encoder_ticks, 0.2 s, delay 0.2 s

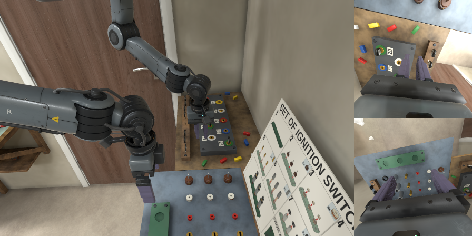R joints -58 15 -7 128 -6 -69 22, 90 -236 185, 0 0 -100, 0 100 0, 94. L joints -16 5 -39 89 19 -72 110, 235 60 75, 0 0 -100, -100 0 0, 21. Torso joints 757. Base. Camera 211 -603 652, -8 80 -59, 99 2 -10
1391,2223,1967,3503,1982,1265,2300,94,1865,2109,1606,3057,2269,1233,3303,21,757,0,0,2048

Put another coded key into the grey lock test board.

1392,2224,1966,3502,1984,1266,2300,94,1816,2144,1526,3062,2315,1285,3344,21,758,0,0,2048
